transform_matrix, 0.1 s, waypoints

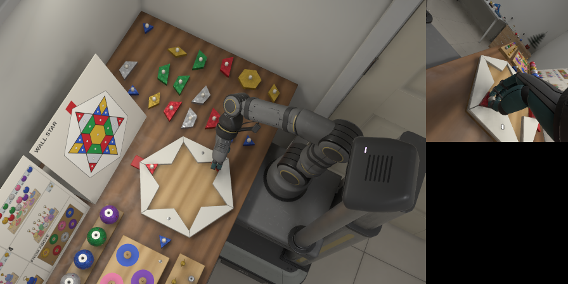R 278 83 38, 1 4 -100, -5 100 4, 2, tips 12 32 104, 20 50 105, 6 44 105. Base. Camera 221 591 1461, 6 -37 -93, -90 -43 11
matrix: -0.998 -0.054 0.013 0.278 -0.053 0.998 0.043 0.083 -0.015 0.042 -0.999 0.038; gripper: 0.002; thumb: 0.012 0.032 0.104; index: 0.020 0.050 0.105; middle: 0.006 0.044 0.105
base: 0.000 0.000 0.000

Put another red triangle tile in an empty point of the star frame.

matrix: -0.998 -0.061 0.010 0.278 -0.060 0.997 0.040 0.082 -0.012 0.039 -0.999 0.038; gripper: 0.000; thumb: 0.013 0.040 0.102; index: 0.018 0.041 0.102; middle: 0.006 0.043 0.105
